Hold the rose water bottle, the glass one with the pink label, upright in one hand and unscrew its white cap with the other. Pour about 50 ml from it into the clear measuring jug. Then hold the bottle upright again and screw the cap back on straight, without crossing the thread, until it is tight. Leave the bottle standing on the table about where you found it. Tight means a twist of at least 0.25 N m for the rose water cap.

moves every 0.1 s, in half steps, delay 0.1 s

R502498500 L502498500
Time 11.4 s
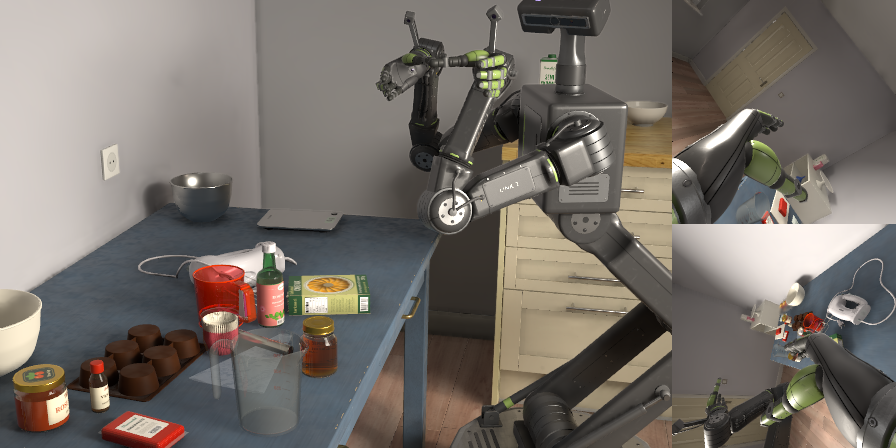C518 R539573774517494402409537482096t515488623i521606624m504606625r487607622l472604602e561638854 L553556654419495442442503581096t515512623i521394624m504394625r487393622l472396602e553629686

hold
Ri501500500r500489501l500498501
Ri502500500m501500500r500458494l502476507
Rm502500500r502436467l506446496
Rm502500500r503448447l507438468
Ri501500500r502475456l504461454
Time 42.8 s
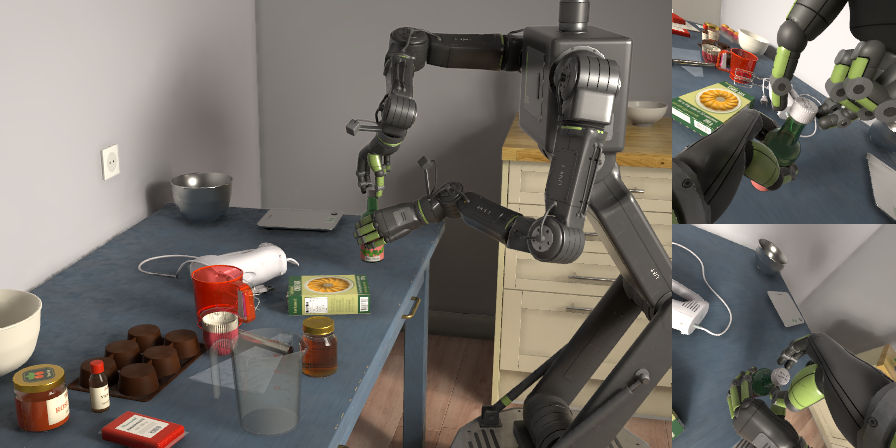C518 R519639763501600500460500591037t515520625i524571625m507572625r490540566l478539560e543566809 L517664766445551566577500564032t515481624i520436625m504431625r487426621l472430609e610647691

Rt500505500i500495500m500495500
Rt500505500i500495500m500495500
Rt500505500i500495500m500495500 Lt503459486l502504499
Rt500505500i500495500m500495500
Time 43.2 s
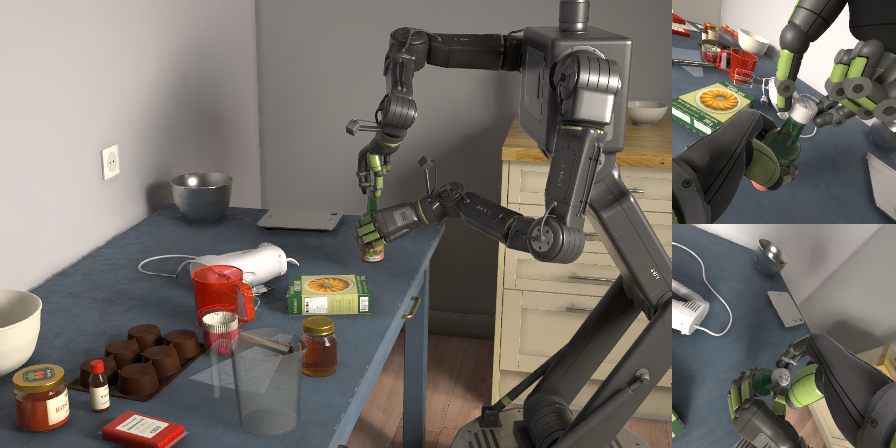C518 R519639763501600500459500591025t515525625i524565625m507566625r490540566l478539560e543566809 L517664766445551566577500564032t515481624i520437625m504431625r487426621l471430609e610647691

R502498500500492502500t500503500i500499500m500499500
R502498500500482502500t501511497i499496499m499496498r500501499l501500499
R504498502500466500500t502519494i498493497m499492496r500500497l501500497
R504498502500448500500t502522492i498490496m499490495
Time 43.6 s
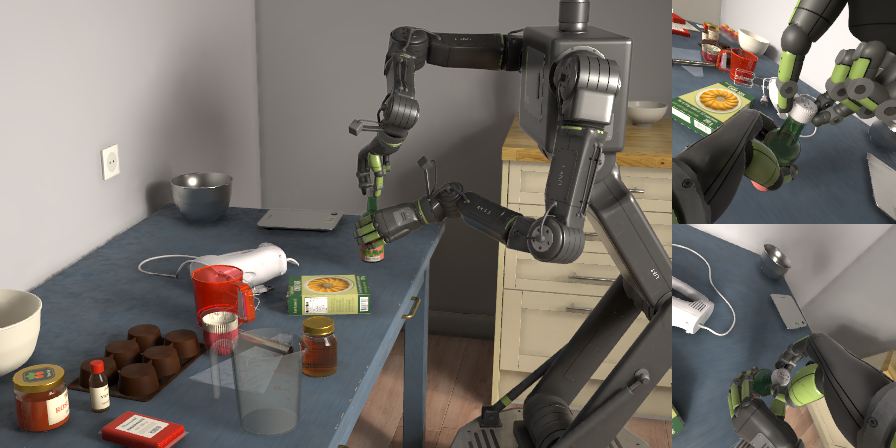C518 R519639762500600500454500589022t515527625i524563626m506564626r490540566l479539559e543565809 L517664766445551566577499564032t515481624i520437625m504431625r487426621l472431609e610647691

R502498502498436500500t501521493i498489496r500500497
R502498502498432500500i498488497m500489496r500500497l501500498e502474544
R504496502500432500500l501500498
R504498502500432500500r500500497l500500498
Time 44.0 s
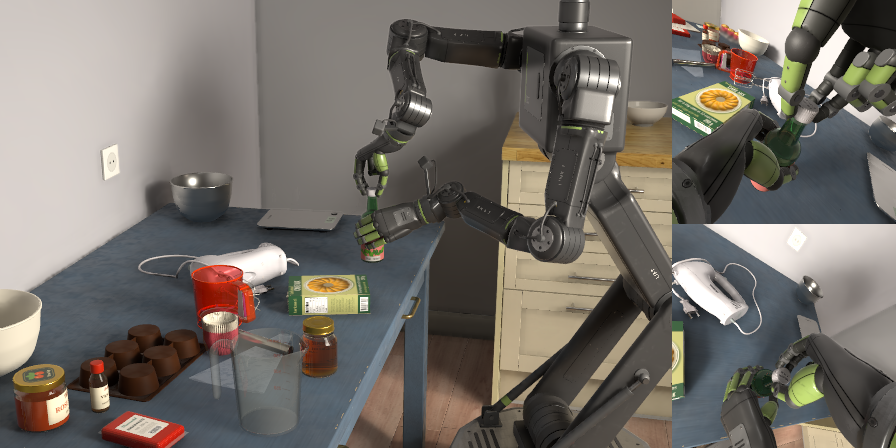C518 R519639762500600500420500560020t516529624i524563625m506563625r490540562l479539556e543561817 L517664766445551566577500564032t515481624i520437625m504431625r487426621l472430609e610647691

R504500502498432498500r500500497l500500498
R504498502498432498500e509484555
R502498500498432500500i498488496r500501497l500501498
R502498500498432500500
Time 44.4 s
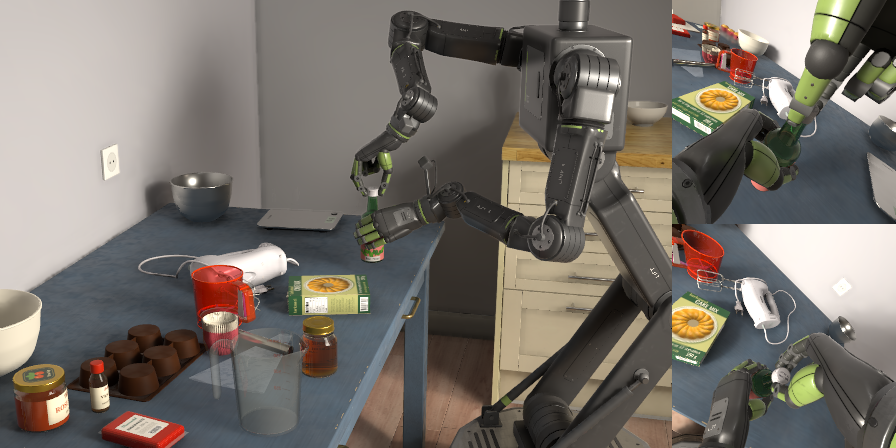C518 R519639763500600500401500512020t516528624i524563626m506563625r490540559l479539554e545557829 L517664766445551566577500564032t515481624i520437625m504431625r487426621l472430609e610646691

R504498502498432500500e517488555
R504498502498432500500t500521494r500501499l500501499
R502498500498432500500
R500498500500432498500
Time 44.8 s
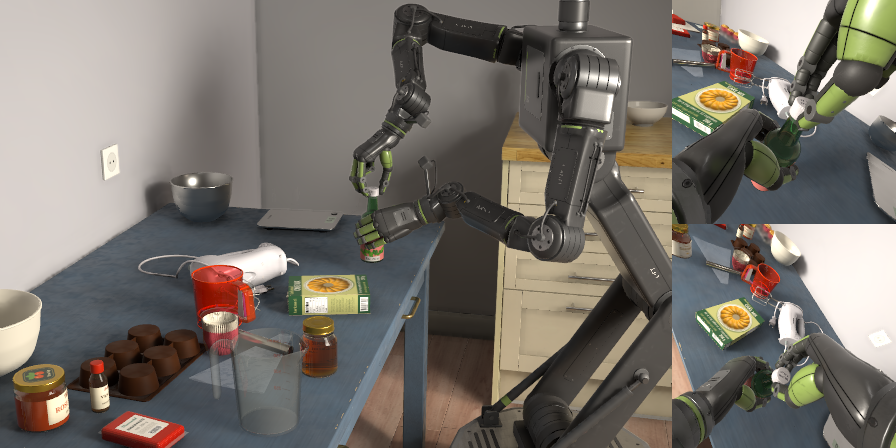C518 R519639763500600500408500461020t516529624i524563626m506563625r490541557l478541552e548555840 L517664766445551566577500564032t515481624i521437625m504431625r488426621l472430609e610647691

R502500500500432498500r499502499l500501499
R502498500498432498500e508466498
R502498500498444500500
R500498500498460500500e501468476 Li500519493r500506499l503504500
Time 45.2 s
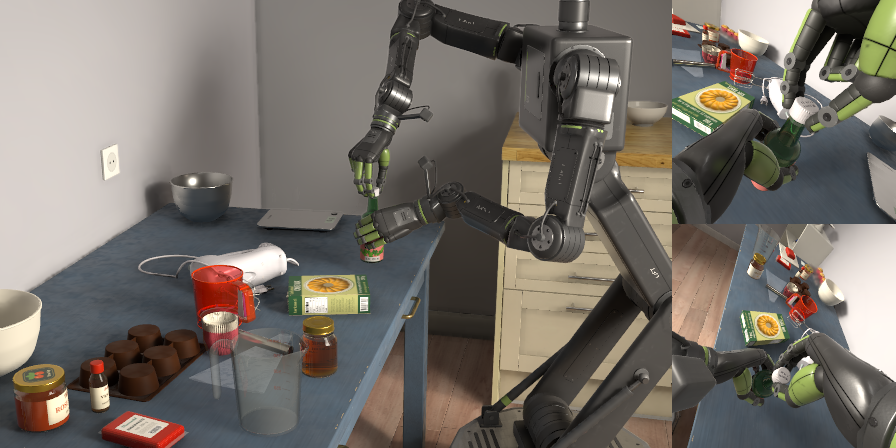C518 R519639763501600501440501420020t515529624i524563626m506563625r490543556l478542551e551549843 L517664766445551566577500564032t514481624i521437625m504431625r488426621l472430609e610646691

R500498500498468500500
R500498498498470502500
R500498498500462502500e497588552
R502498500500448500500e498614548
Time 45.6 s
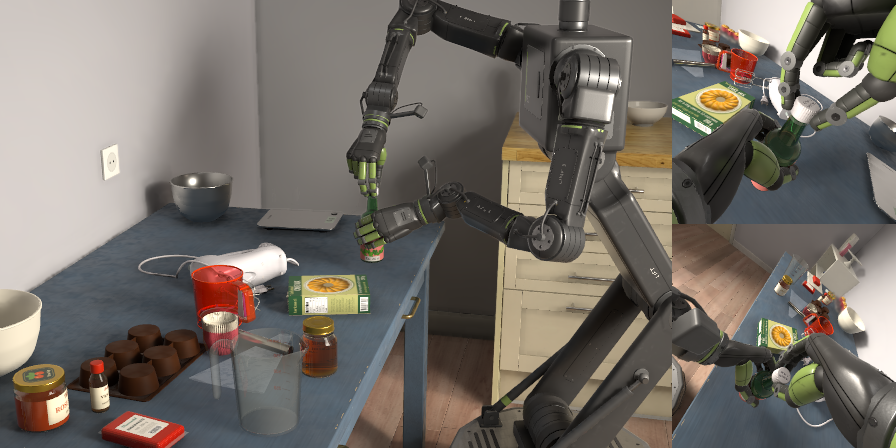C518 R519639762500600500464500407020t515529624i523563626m506563625r490543556l478542551e551548843 L517664766445551566577500564032t515481624i522437625m504431625r487426621l473430609e610646691

R502498502498440500500
R502496500498434500500
R502496496498430502500
R502498496498430502500
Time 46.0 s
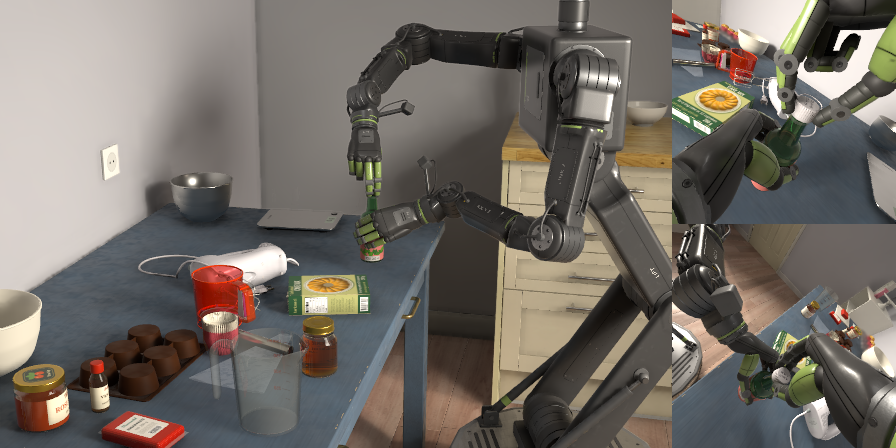C518 R519639763501600500498500400020t515528624i523562626m506563625r490543556l478542551e550568849 L517664766445551566577500564032t515481624i522437625m504431625r487426621l473430609e610646691

R502498498498430502500
R500498498498430500500e479518437
R500498498500430500500
R502498498500430502500
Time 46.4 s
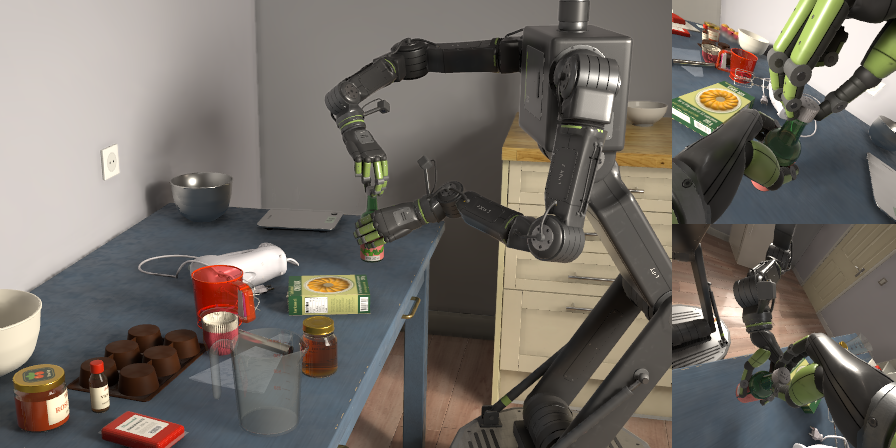C518 R519639763501600499554499416020t515528624i523562626m506563626r490543556l478542551e547576839 L517664766445551566577499564032t516481624i522437625m504431625r487426621l473430609e610646691

R502498498500430502500
R500498498500430502500e488500421
R500498498500432502500 Lr501507498
R500498498502440502500e497490432
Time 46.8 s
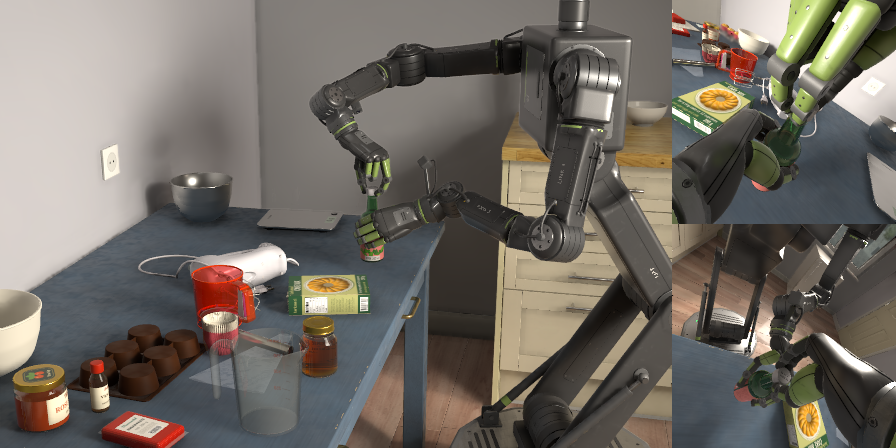C518 R519639763501600499589499454020t515528624i523562626m506563626r490543556l478542551e544577825 L517664766445551566577499564032t516481624i522437625m504431625r487426621l473431609e610646691

R500498500502450502500
R500498500502464502500
R502498500502478502500
R500494502502490504500
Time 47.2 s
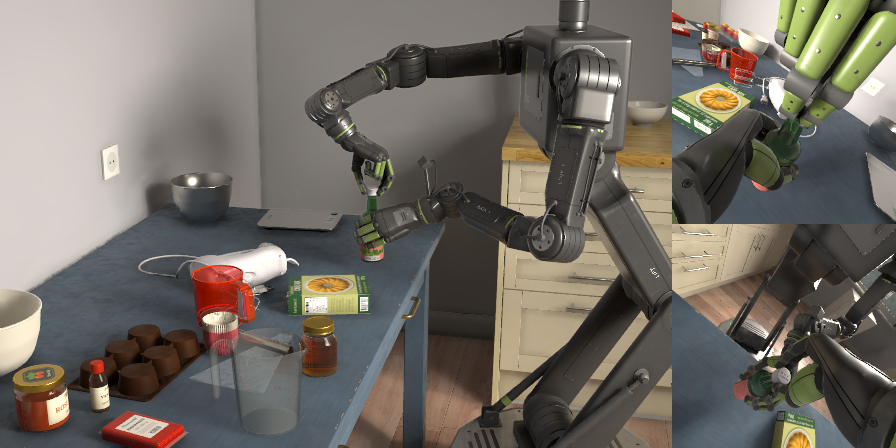C518 R519639762502600499599498490020t515528624i523563626m506563626r490543556l478542551e543577814 L517664766445551567577499564032t516481624i522437625m504431625r488427621l473431609e610646691

R500490502t500521493
R502488500
R502490500
R502492500
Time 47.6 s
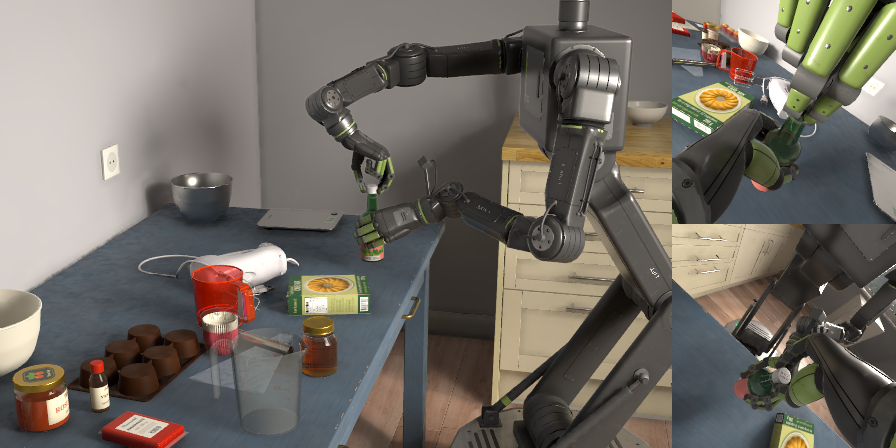C518 R519637763500600500600500494020t514529624i523562626m506564626r490543556l478542551e543576813 L517664766445551566577499564032t516481624i522437625m504431625r488427621l473431609e610646691

hold
hold
R502490502
R502482502 L502494498
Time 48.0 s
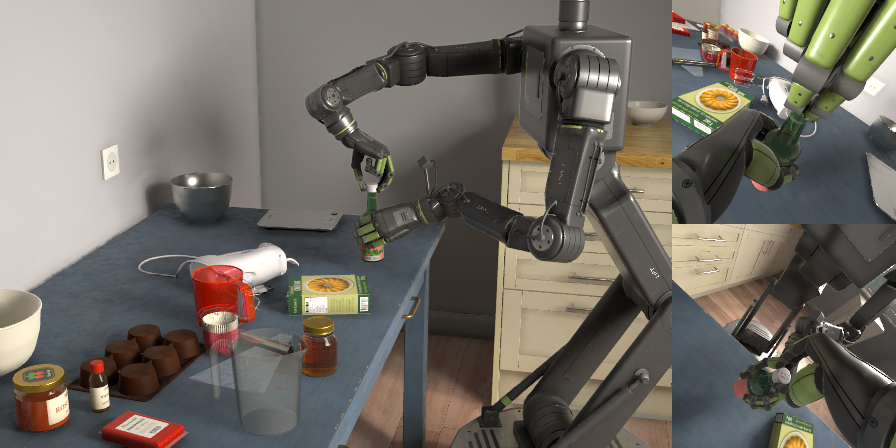C518 R519637763500600500600500494020t514529624i523562626m506564626r490543556l478542551e543575813 L517664766445551566577499564032t516481624i522437625m504431625r488427621l473431609e610646691

R502472504e498482500 L500490490
R504468508e498478506 L497484478498496500500
R503472510 L492472456498494500500e495492472
R503482510t503521494m500488495 L487462435500492500500e494486458
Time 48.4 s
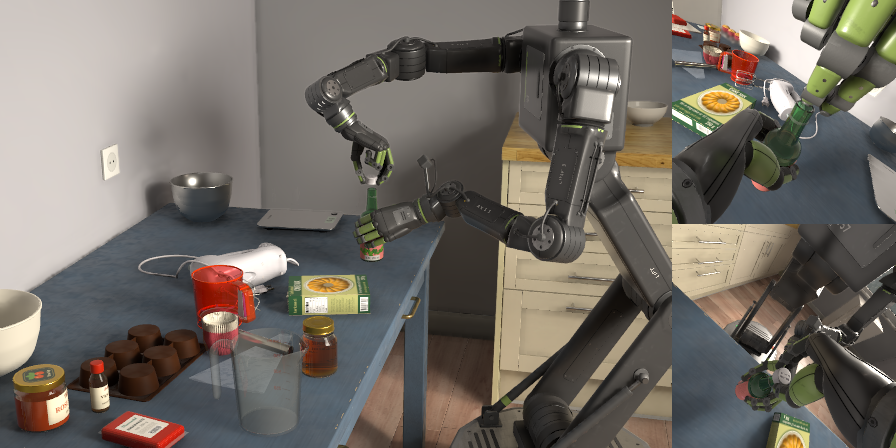C518 R519632763500600500600500494020t513528624i523562626m506564626r490543556l478542551e543572814 L517663764444551566576500565032t516481624i522437625m504431625r488427621l473431609e610646689

R502488504 L482454417500488500500e495480448
L481454409498488500500e495480444
R502498500 L479452403498488500500e495476442
L481456403500486500500e497474442
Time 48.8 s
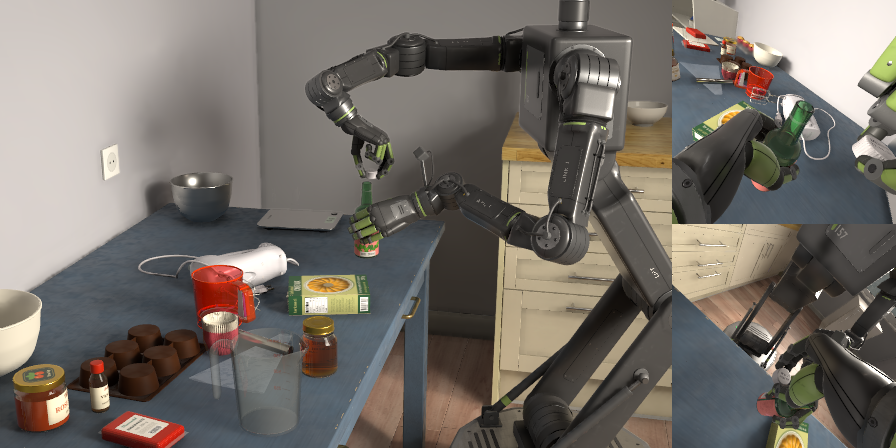C518 R519629764500600500600500494020t513528624i523562626m507563626r490543556l478542551e543570815 L513655747440551561571500570032t516481624i522437625m504431625r488427621l473431609e609643679

L481462401500486500500e499472444
L479468401498486500500e503470446
Rt504521493 L479472397498486500500e503468446
L479474399500486500500e505466448
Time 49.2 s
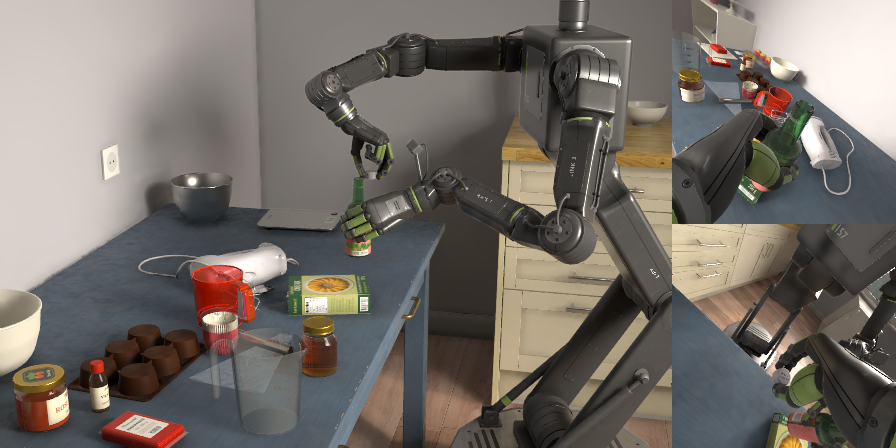C518 R519629764500600500600500494020t513528624i523562626m507563626r490543556l478542551e543570815 L507647724434551554563500577032t516481624i522437625m504431625r488427621l473431609e610637666

L479476399498486500500e504466452
L479476397498484500500e504464454
L481478397498484500500e502462454
L481476399496486498500e500460456
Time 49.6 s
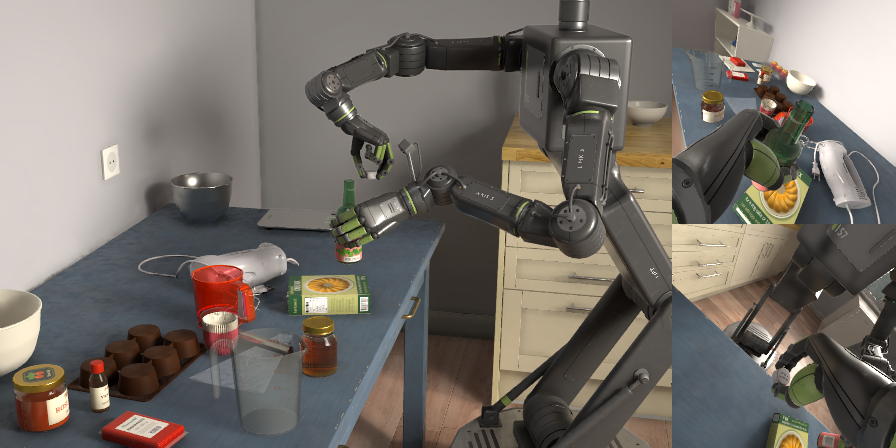C518 R519629764500600500600500494020t514528624i523562626m507563626r490543556l478542551e543570816 L502643701428552547555500584032t516481624i522437625m504431625r488427621l473431609e611629655

L483476397492486494500e498458460
L487476397490486492500e498454460
L491476397487486489500e496450462
L491474397485488487500e494450464
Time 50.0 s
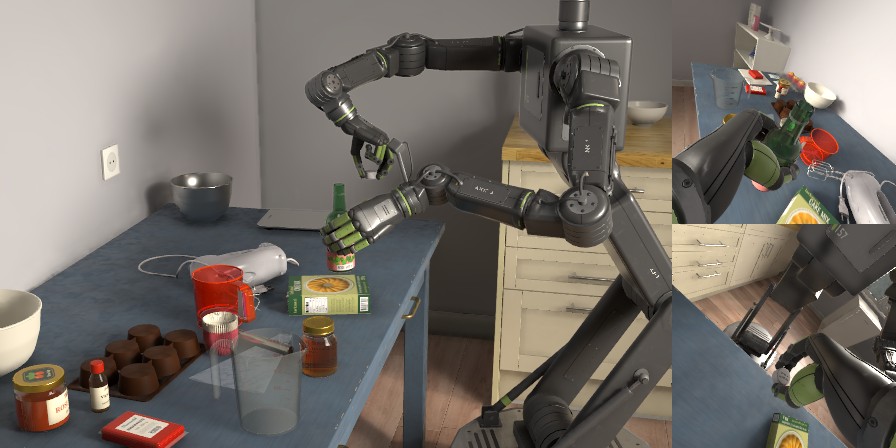C518 R519629764500600500600500494020t514528624i523562626m507563626r490543556l478542551e543570816 L497639678426556537546502589032t516481624i522437625m504431625r488427621l473431609e611620646

L493474398485488485500e492452468
L495474398483486485500e491454474
L495474398481486485500e489458479
L495472396481488485500e487462483
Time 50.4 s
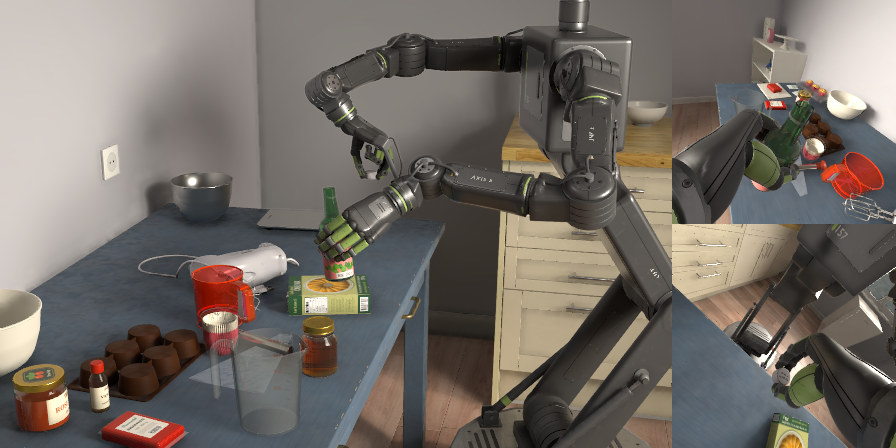C518 R519629764500600500600500494020t514528624i523562626m507563626r490543556l478542551e543570816 L495636654429567523538508592032t516481624i522437625m504431625r488427621l473431609e610609639

L495472398479488483500e487470487
L495470398479488483500e482472491
L497470400479488485500e480474493
L497468400477488485500
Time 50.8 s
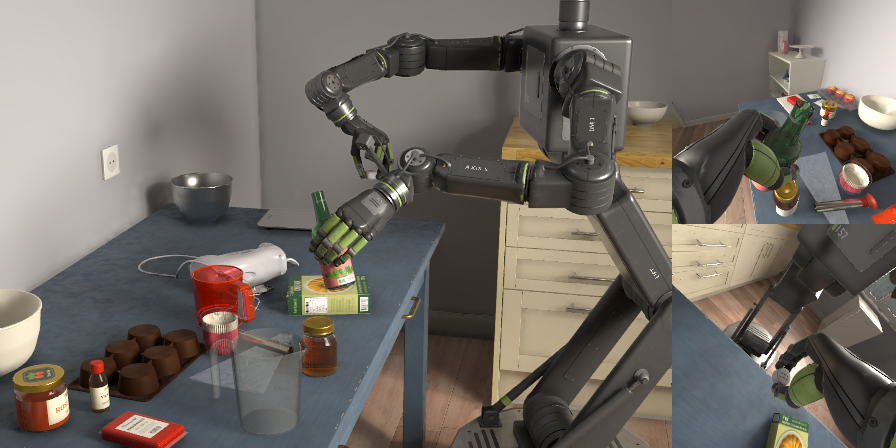C518 R519630764500600500600500494020t514528624i523562626m507563626r490543556l478542551e543570816 L494631631437577506531518593032t516481624i522437625m504431625r488427621l473431609e608602636

L497466400477488485500
L497464402477488485500
L497464402475490483500
L497464402475490483500
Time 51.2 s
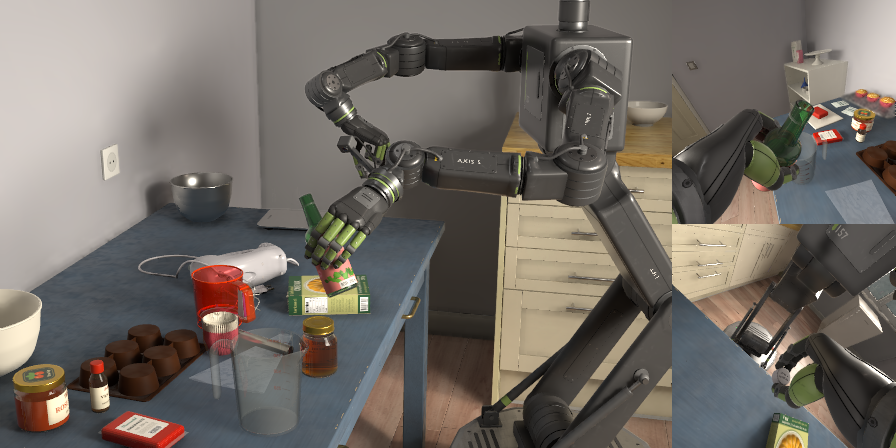C518 R519629764500600500600500494020t514528624i523562626m507563626r490543556l478542551e543570816 L493626607446583488526530592032t516481624i522437625m504431625r488427621l473431609e603598636

L495464404473490485500
L495466406471492485500
L498480416471494483500t500459486i498518494r501506499
L502496428471494481500
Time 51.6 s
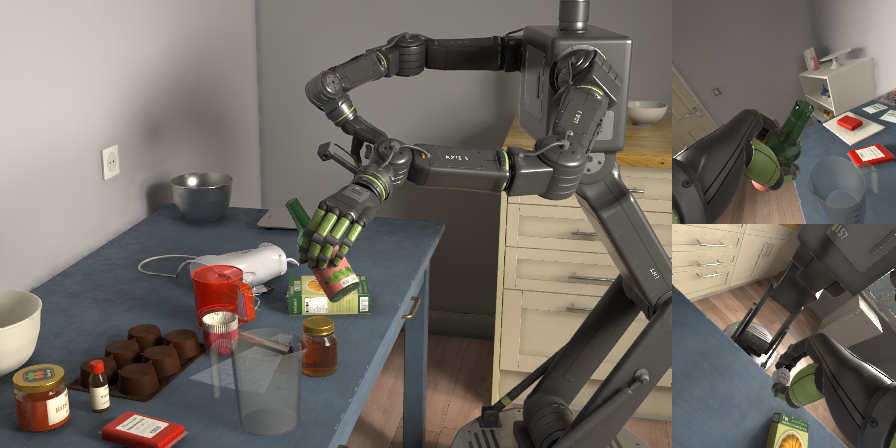C518 R519629764500600500600500494020t514528624i523562626m507563626r490543556l478542551e543570816 L491620584458585469525544586032t517481624i522437625m504431625r488427621l473431609e594596638

L504508454475496481500
L507514480479498481500
Rt504521494 L508510496483500483500
L508502502487500487500
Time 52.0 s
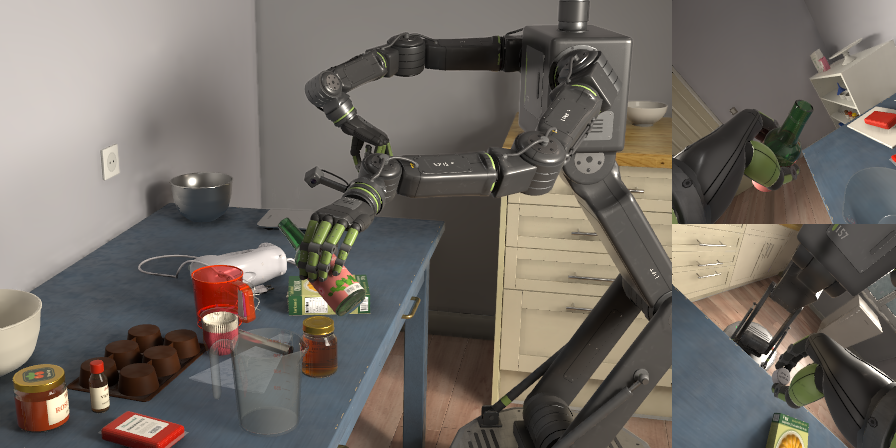C518 R519630764500600500600500494020t514528624i523562626m507563626r490543556l478542551e543570816 L492622572470583454529554579032t516481624i521437625m504431625r488427621l473431609e586595642

L506498502490500492500
L504498504494500494500
L504494504
hold
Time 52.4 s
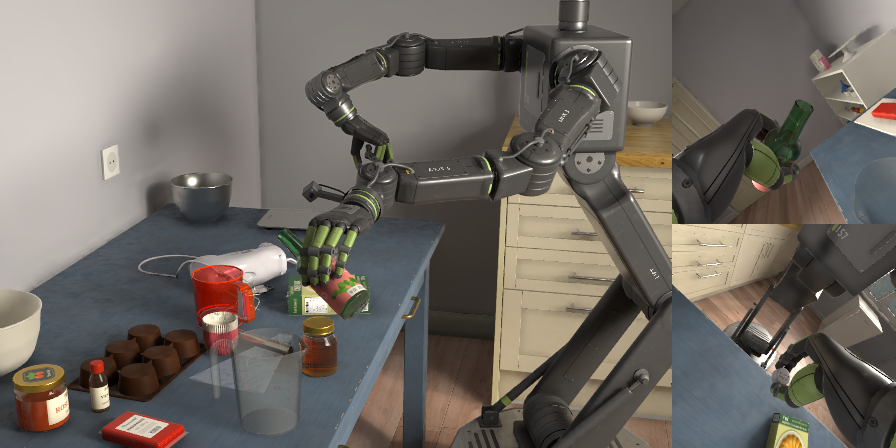C518 R519629764500600500600500494020t516527625i523562626m507562625r490543556l478542551e543570816 L493624571477581446534558574032t517481624i521437625m504431625r488427621l473431609e585596643

hold
Rt501522493
hold
R506498504 L506492506
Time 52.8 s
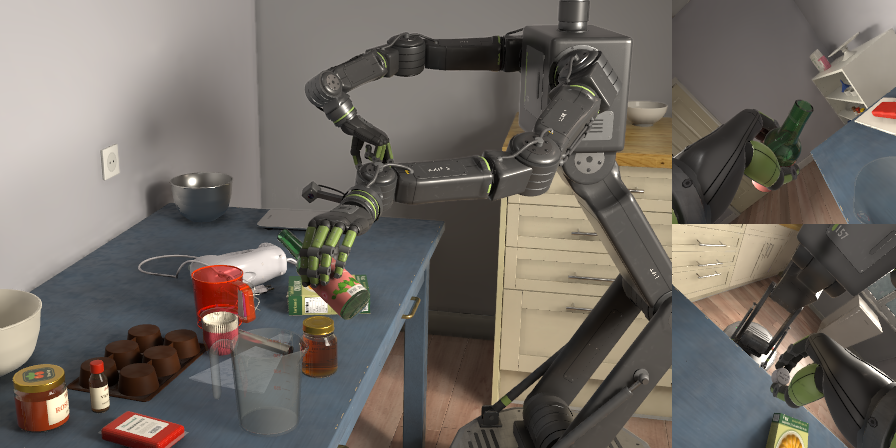C518 R519629764500600500600500494020t516527625i523562626m507562625r490543556l478542551e543570816 L493624571478581446534558574032t517481624i521437625m504431625r488427621l473431609e585596643

L508490506
L506490506
Lt499459486m500512496l503503499
hold
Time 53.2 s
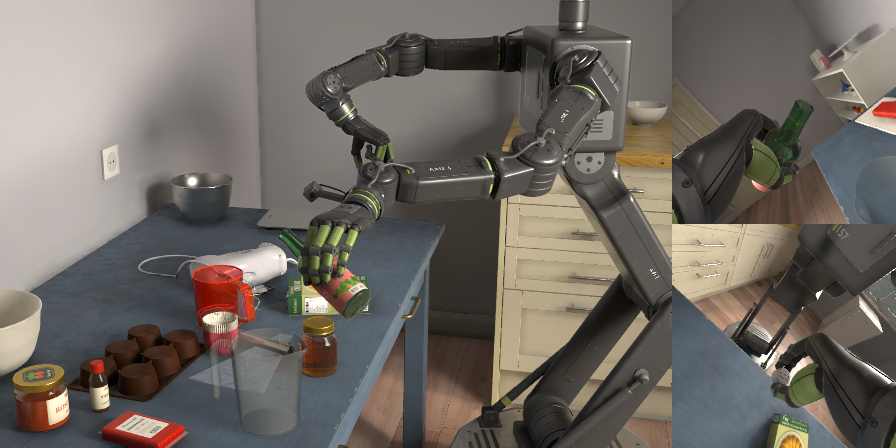C518 R519630764500600500600500494020t516527625i523562626m507562625r490543556l478542551e543570817 L493624571478581446534558574032t517481624i521437625m504431625r488427621l473431609e586596642

L504494504
R502504504e500512490 L504500504e494500500
R504518504e500526490 L504512504e494512500
R504534502t500522493i499489496e500540490 L504526504e494532502
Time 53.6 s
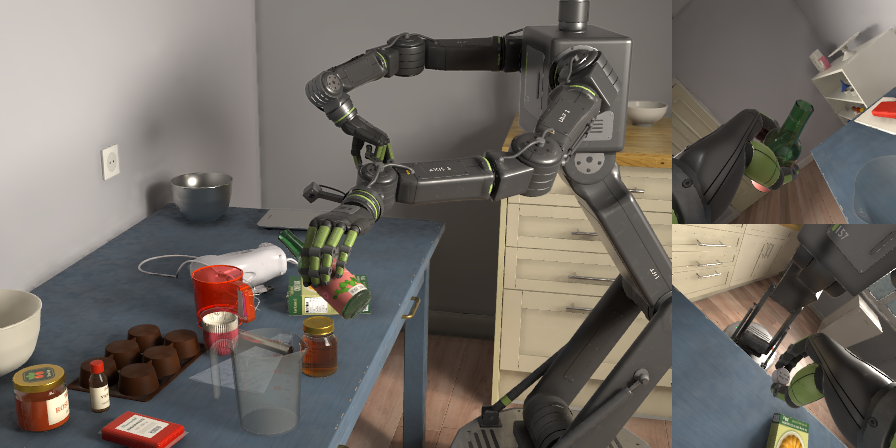C518 R519630764500600500600500494020t516527625i523562626m507562625r490543556l478542551e543571817 L493624571478581446534558574032t516481624i521437625m504431625r488427621l473431609e586596642

R504544502e500548490 L504540504e494544504
R504552502e500554490 L504548502e494550506
R504552502e500554490 L504546504e494550506
R502548504e500550490 L504542504t498459486l501502499e494546506
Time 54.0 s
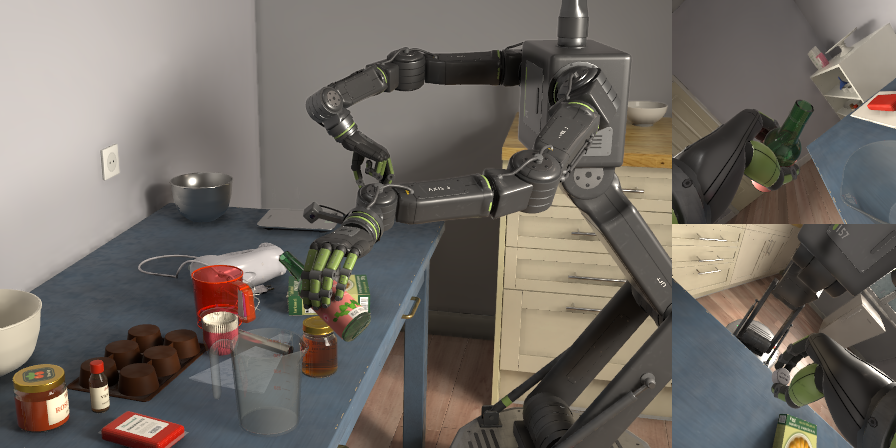C518 R519640764500600500600500494019t514528624i525561625m507563625r490543556l478542551e543580816 L493634571477581446534558574032t516481624i521437625m504431625r488427621l473431609e586605642

R502540504e500546492 L504536504e494542504
R504540502e500546492 L504534504e494542504
R504540502e500544492 L504534504e494542504
R504540502e500544492 L504536504e494542504
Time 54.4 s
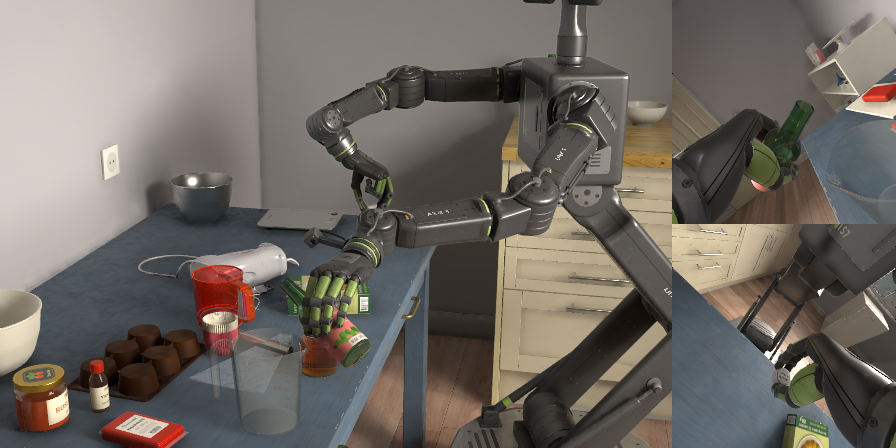C518 R519650764500600500600500494019t514528624i525561625m507563625r490543556l478542551e543591816 L493645571477581446534558574032t516481624i521437625m504431625r488427621l473431608e586615642

R502536502e500542492 L504532504e496540502
R502530504e500538492 L504524504e496538500
R502516504e500524494 L504508504e496526502
Rt503521493m499489495 Le494508502
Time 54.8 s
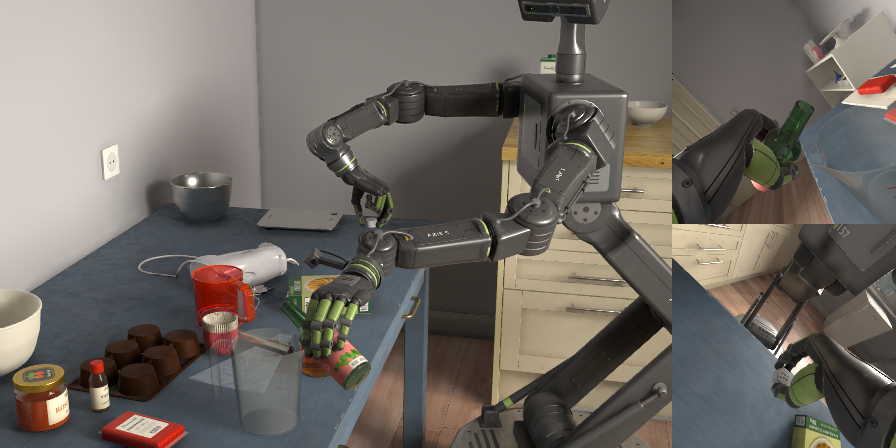C518 R519659764500600500600500494019t514528624i525561625m507563625r490543556l478542551e543599816 L493653571478581446534558574032t516481624i521437625m504431625r488427621l473431608e586624642

hold
hold
hold
L504496500494500492500
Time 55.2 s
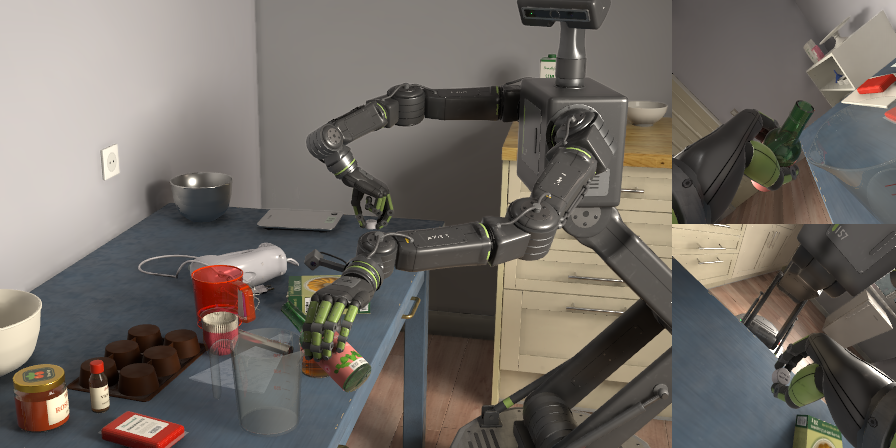C518 R519659765500600500600500494019t515528624i525561625m506562625r490543556l478542551e543600816 L493653571478581446534558574032t515481624i521437625m504431625r488427621l473431608e586625642

R504498502 L506498498491500486500
L508498498489498485500t504456483i499524491m500514496r500505499l500501501
L508496500487498485500
L506494502487500485500
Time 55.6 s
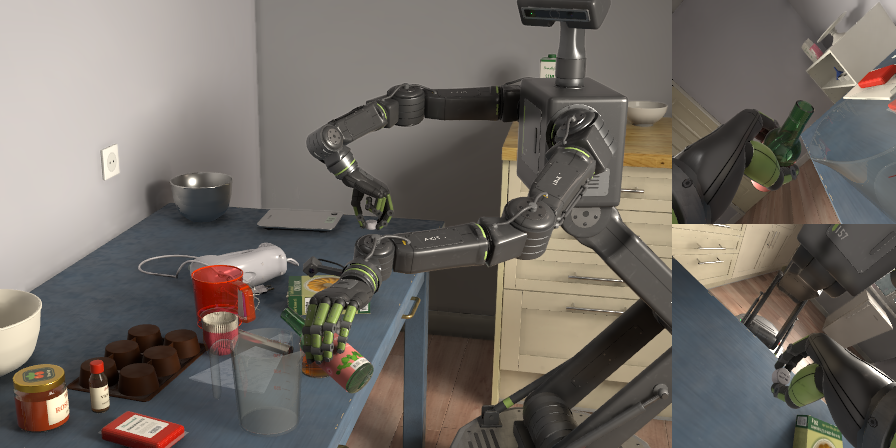C518 R519659764500600500600500494019t515528624i525561625m506562625r490543556l478542551e543600816 L494654570484580442538559571032t516481624i522437625m504431625r488427621l472430608e584625643

L506490500487500485500
L506486500487500485500t503455483l500502500
L506486502489500487500
L506486502491500490500
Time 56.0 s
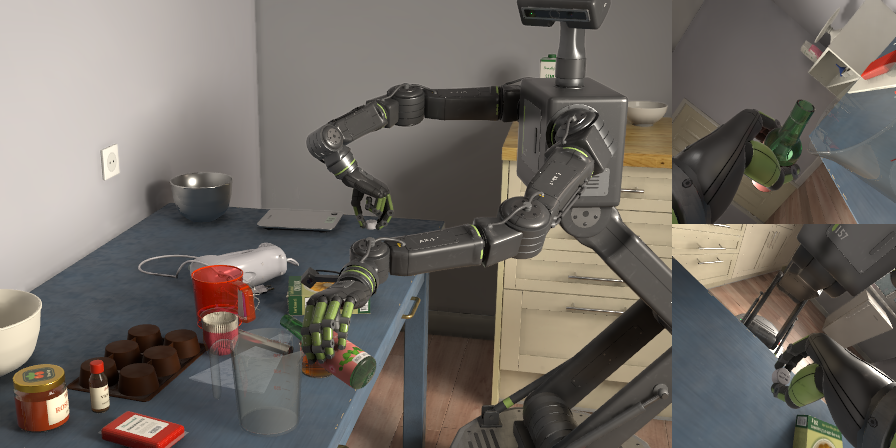C518 R519659764500600500600500494019t515528624i525561625m506562625r490543556l478542551e543600816 L495654569493575434544562565032t518481624i524438625m504431626r488427621l472431609e583625644

L504488502491500490500r500505499l500503500
L504488504491500490500
L504488504491500490500
L504488504492500492500r500505499l501503499
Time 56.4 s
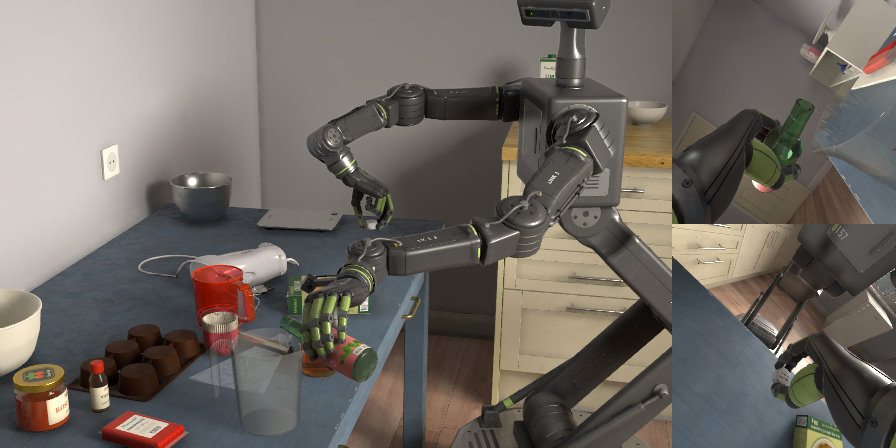C518 R519659765500600500600500494019t515528624i525561625m506562625r490543556l478542551e543600816 L496652569498570429549563560032t519482624i524438625m504432626r488428621l472432609e582625645

L504490504496500494500
L504492504498500498500
hold
hold
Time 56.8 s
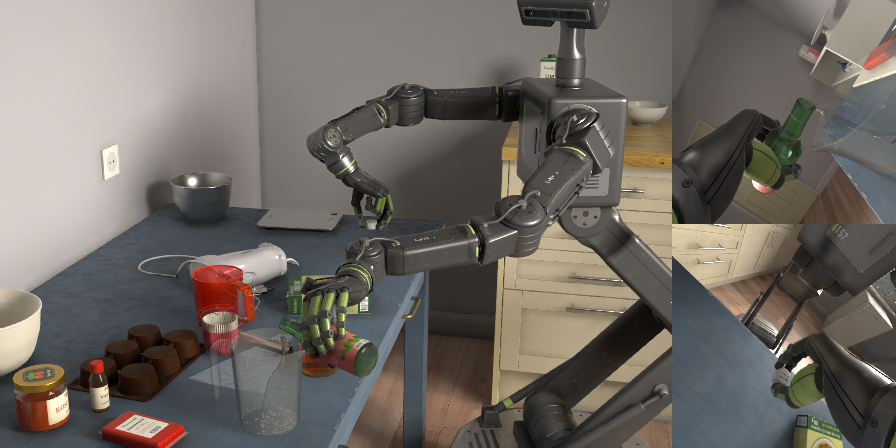C518 R519659765500600500600500494019t515528624i525561625m506562625r490543556l478542551e543600816 L496651569501567426552563558032t519482624i524438625m504432625r488428621l473433609e581625645

hold
hold
hold
hold
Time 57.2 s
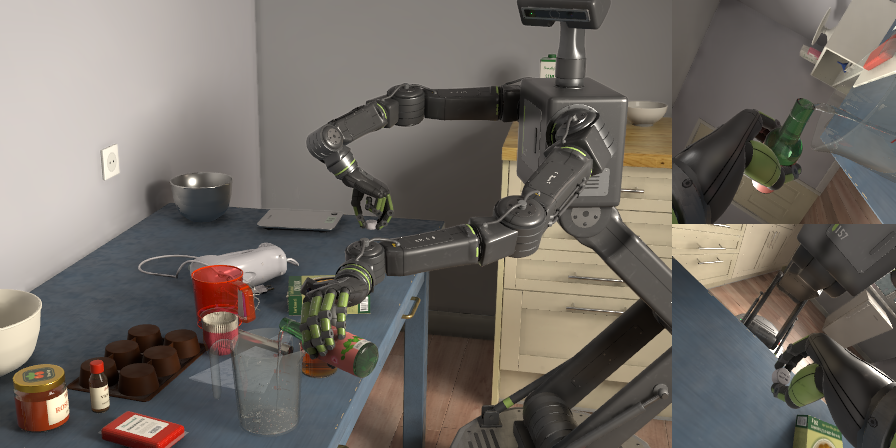C518 R519659765500600500600500494019t515528624i525561625m506562625r490543556l478542551e543600816 L496652569501567426552563558032t519482624i524438625m504432625r488428621l473433609e581625645

hold
hold
hold
hold
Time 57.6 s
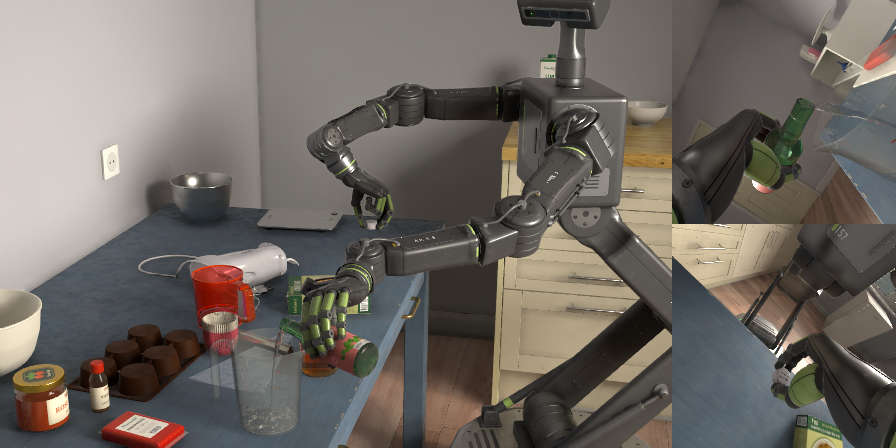C518 R519659765500600500600500494019t515528624i525561625m506562625r490543556l478542551e543600816 L496652569501567426552563558032t519482624i524438625m504432625r488428621l473433609e581625645

hold
Rt501521493
hold
hold
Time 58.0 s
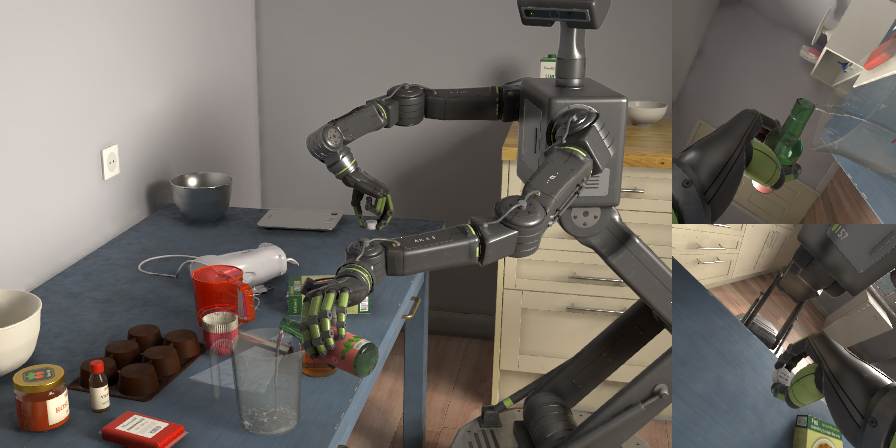C518 R519659764500600500600500494019t515528624i525561625m506562625r490543556l478542551e543600816 L496651568501567426552563558032t519482624i524438625m504432625r488428621l473433609e581625645

hold
L502494504504500504500
L502498504510500508500
L502500504513500515500
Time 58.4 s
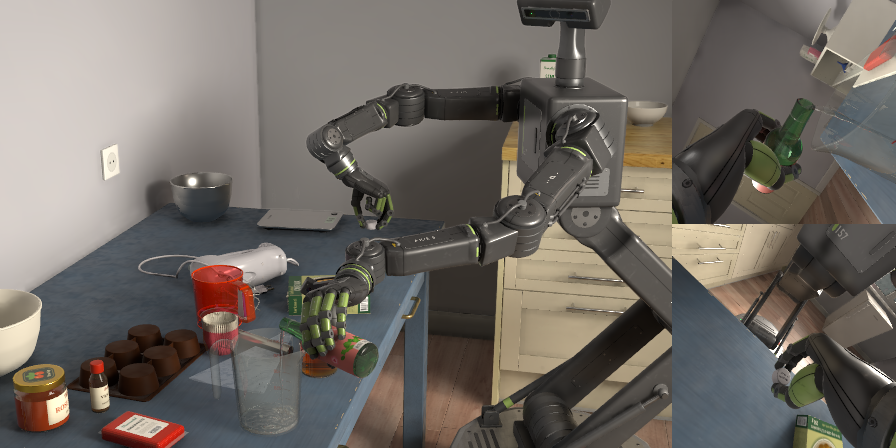C518 R519659765500600500600500494019t515528624i525561625m506562625r490543556l478542551e543600816 L496652569500568427551563559032t519482624i524438625m504432625r488428621l473433609e581625645

L502502506515500519500
L502504506519500519500
L500502508521500521500
L498492510519500523500
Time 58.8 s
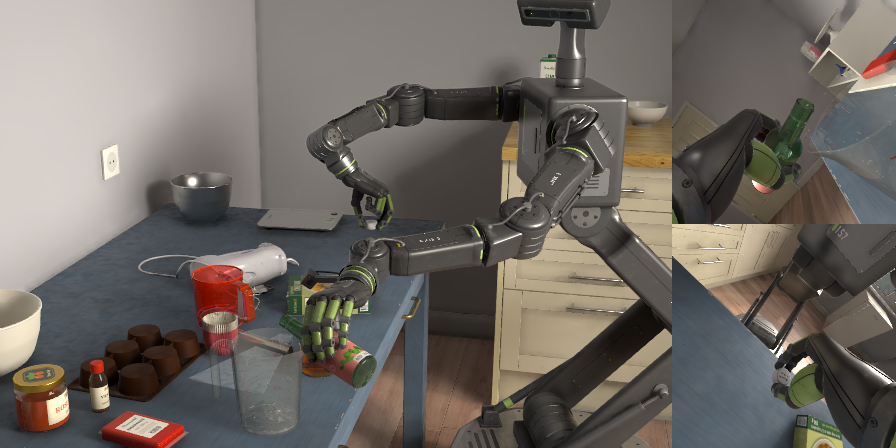C518 R519659764500600500600500494019t515528624i525561625m506562625r490543556l478542551e543600816 L495654569491576436543561566032t519482624i524438625m504432625r488428621l473433609e583625644

L498484510517500521500
L500482506511500511500
hold
hold
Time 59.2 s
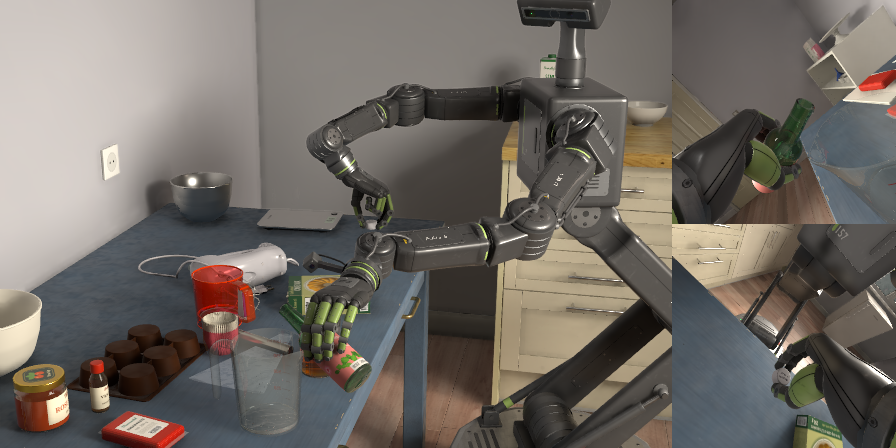C518 R519659764500600500600500494019t515528624i525561625m506562625r490543556l478542551e543600816 L494653571480581445535558574032t519482624i524438625m504432625r488428621l472433609e585625643

hold
hold
hold
Rt501521494i497489496
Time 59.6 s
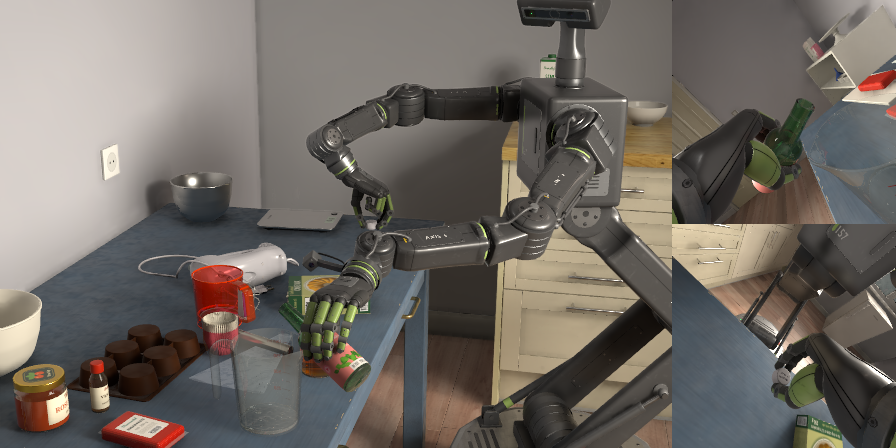C518 R519660765500600500600500494019t515528624i525561625m506562625r490543556l478542551e543600816 L494653571480582446535558574032t519482624i524438625m504432625r488428621l472433609e585625643

L502494502
hold
hold
L504492504
